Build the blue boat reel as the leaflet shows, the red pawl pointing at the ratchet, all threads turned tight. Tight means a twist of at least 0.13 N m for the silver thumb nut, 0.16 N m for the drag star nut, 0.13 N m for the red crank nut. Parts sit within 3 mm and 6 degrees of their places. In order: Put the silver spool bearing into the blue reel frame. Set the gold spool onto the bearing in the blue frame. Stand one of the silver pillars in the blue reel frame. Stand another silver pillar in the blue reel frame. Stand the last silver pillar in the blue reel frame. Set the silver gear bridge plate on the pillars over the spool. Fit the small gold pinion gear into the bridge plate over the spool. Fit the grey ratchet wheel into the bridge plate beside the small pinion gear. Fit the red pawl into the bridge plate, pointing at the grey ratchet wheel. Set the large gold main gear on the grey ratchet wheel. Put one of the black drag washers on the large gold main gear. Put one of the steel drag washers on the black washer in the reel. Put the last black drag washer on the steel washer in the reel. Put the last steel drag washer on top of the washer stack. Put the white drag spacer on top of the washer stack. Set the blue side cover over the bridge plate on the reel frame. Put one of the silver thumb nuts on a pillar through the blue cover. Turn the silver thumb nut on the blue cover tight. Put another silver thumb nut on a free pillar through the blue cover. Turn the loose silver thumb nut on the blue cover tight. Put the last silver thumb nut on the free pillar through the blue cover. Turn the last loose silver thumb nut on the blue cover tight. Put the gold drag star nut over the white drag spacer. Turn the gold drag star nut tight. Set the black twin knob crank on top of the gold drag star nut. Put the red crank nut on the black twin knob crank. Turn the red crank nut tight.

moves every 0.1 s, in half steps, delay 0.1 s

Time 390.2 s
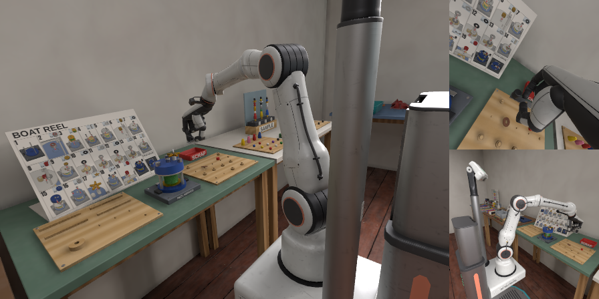C517 R460571517497600503428496569003t524549655i526582657m509564589r486561579l469560572e541497405

R470464407498496501500
R469470405498496501500
R468474401498496499500
R469480403498496499500
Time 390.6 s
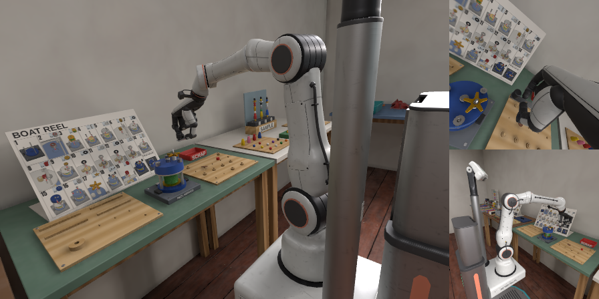C517 R454564497497600503426496567003t524549655i526582657m509564589r486561579l469560572e546495393

R468486401498494501500
R473498412
R478510427498496499500
R483520451
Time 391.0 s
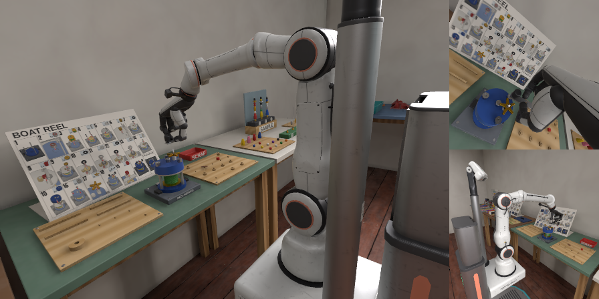C517 R447562477497600503425496565003t524549655i526582657m509564589r486561579l469560572e552495385

R491524476
R498516492
hold
R502498501
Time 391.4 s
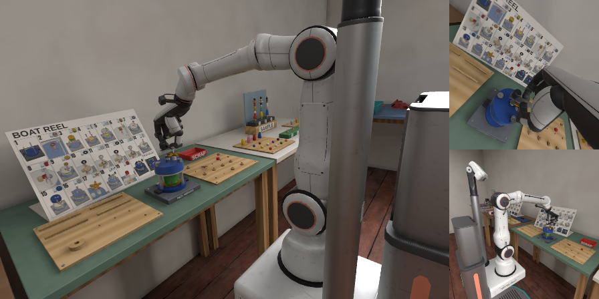C517 R445566472498600502424497565003t524549655i526582657m509564589r486561579l469560572e553495385

hold
hold
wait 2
R502500501499502502500
R502504501498508507500
